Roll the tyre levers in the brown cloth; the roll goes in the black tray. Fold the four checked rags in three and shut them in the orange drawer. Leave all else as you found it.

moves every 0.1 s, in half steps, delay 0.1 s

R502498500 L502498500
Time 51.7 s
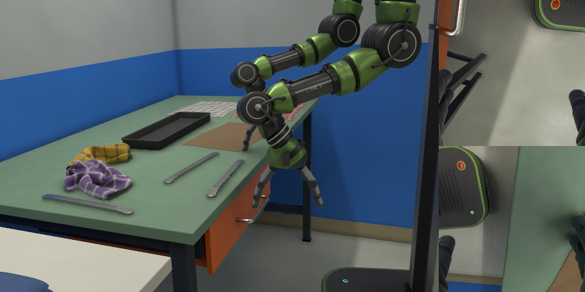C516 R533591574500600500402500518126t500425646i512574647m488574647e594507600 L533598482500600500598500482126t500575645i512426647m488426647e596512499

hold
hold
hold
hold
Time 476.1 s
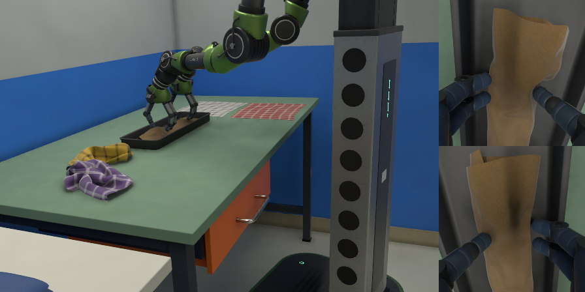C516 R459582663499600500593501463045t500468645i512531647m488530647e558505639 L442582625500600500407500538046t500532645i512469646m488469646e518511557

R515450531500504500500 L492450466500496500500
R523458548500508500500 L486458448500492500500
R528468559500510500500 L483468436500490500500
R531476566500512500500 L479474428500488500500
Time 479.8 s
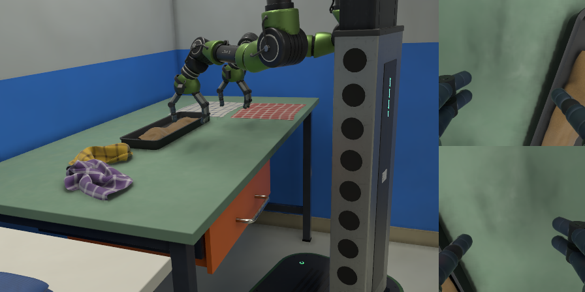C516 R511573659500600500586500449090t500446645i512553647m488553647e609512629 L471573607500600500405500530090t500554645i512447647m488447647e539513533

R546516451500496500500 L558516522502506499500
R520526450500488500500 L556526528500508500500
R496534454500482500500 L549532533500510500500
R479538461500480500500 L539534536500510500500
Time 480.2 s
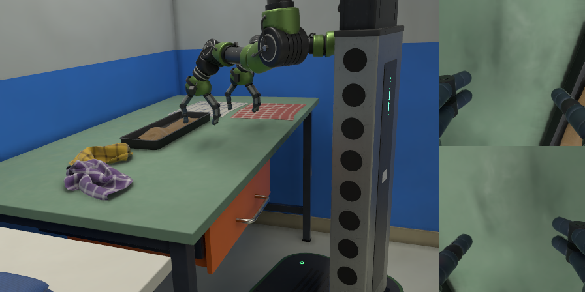C516 R518576651500600500588500452090t500446645i512553647m488553647e618511628 L480576611499600500406500533090t500554645i512447647m488447647e539512530

R475534469500482500500 L531532532502508499500
R479526478500486500500 L522524523502506499500
R487516485498490501500 L516516515
R493508490
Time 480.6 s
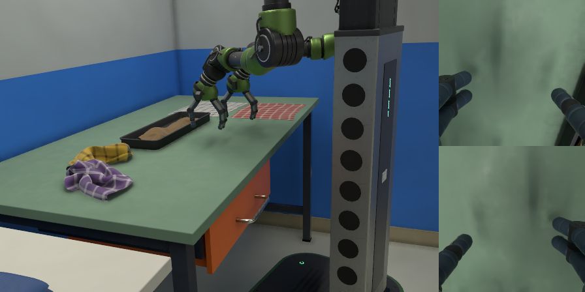C516 R514581646500600501592500461090t500446645i512553647m488553647e615511630 L485581616500600500407500537090t500554645i512447647m488447647e537513532

hold
L503500500
hold
hold
hold
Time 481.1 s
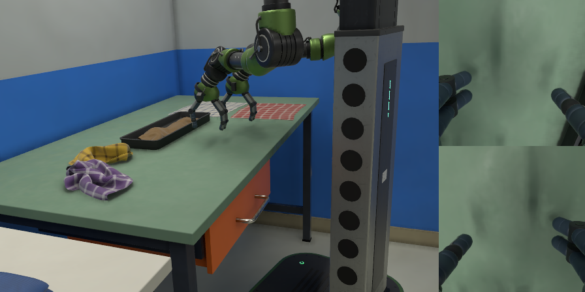C516 R513582645500600500593500462090t500446645i512553647m488553647e614512630 L485582617500600500407500537090t500554645i512447647m488447647e536513532

R502500499 L502502499
R502504499 L502506499
R502508499 L499510498
R500512500 L500512500
R500514500502500499500 L500512500
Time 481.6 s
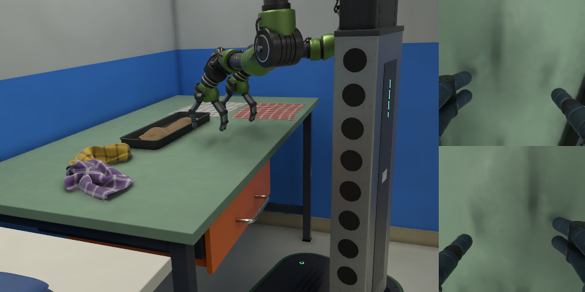C516 R513583645500600500593500462090t500446645i512553647m488553647e614512630 L485583617500600500407500537090t500554645i512447647m488447647e536513532

R502514499 L500514500
R502514499 L502514499
R502514499 L500514497
R500514500 L502514499500502500500
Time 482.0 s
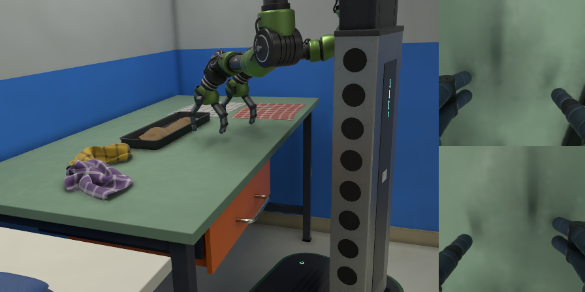C516 R513585645500600500593500462090t500446645i512553647m488553647e613512630 L485585617500600500407500537090t500554645i512447647m488447647e536513533

R502514499 L502514499
R502514499 L500514500
R502514499 L500514500
R500512500 L500512500
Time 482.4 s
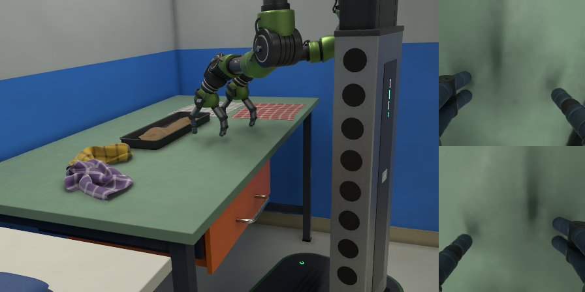C516 R513587645500600500593500462090t500446645i512553647m488553647e613512630 L485587617500600500408500538090t500554645i512447647m488447647e536513533

R500510500 L502510499
L502506499
R502502499
hold
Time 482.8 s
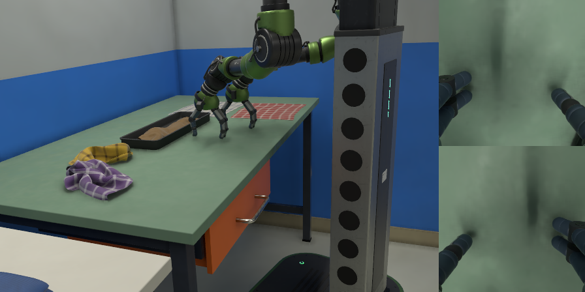C516 R513589646500600500593500462090t500446645i512553647m488553647e612512630 L485590617500600500408500538090t500554645i512447647m488447647e536513534

hold
R500494500 L500492500
R496486501 L499486498
R491470502 L497472500
R484456505 L493458500
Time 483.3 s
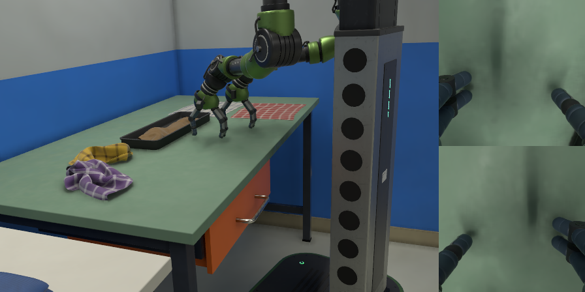C516 R513588646500600500593500462090t500446645i512553647m488553647e612512630 L485588617500600500408500538090t500554645i512447647m488447647e536513534

R470444507 L484446502
R457440512 L474442505
R439454518 L458454506
R422470525 L442470513
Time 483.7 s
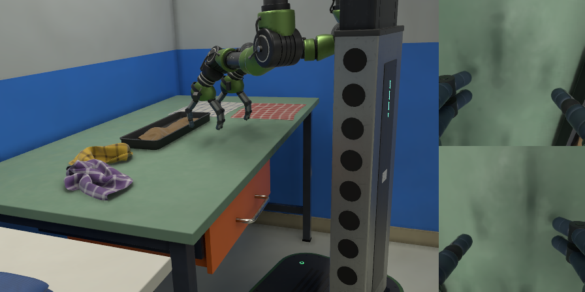C516 R507580647500600500593500462090t500446645i512553647m488553647e610512630 L482580618500600500408500538090t500554645i512447647m488447647e536513534

R411486528 L431486514
R407494529 L426494515
R407496529 L426498515
R407496529 L426498515498500501500
